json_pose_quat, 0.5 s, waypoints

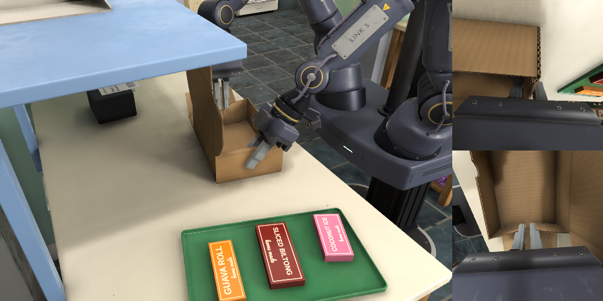R 496 -93 71, 3 21 -98, 99 -12 1, 9. L 523 127 46, 58 -8 -81, 12 99 0, 17. Base. Camera 830 719 542, -32 -75 -58, -92 40 -1
{"right": {"position": [0.496, -0.093, 0.071], "rotation": [0.067, -0.744, -0.660, -0.082], "gripper": 0.009}, "left": {"position": [0.523, 0.127, 0.046], "rotation": [0.309, 0.059, 0.949, -0.021], "gripper": 0.017}, "base": [0.000, 0.000, 0.000]}

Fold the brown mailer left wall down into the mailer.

{"right": {"position": [0.494, -0.096, 0.087], "rotation": [0.067, -0.743, -0.661, -0.077], "gripper": 0.010}, "left": {"position": [0.524, 0.131, 0.024], "rotation": [0.300, 0.068, 0.951, 0.014], "gripper": 0.000}, "base": [0.000, 0.000, -0.001]}
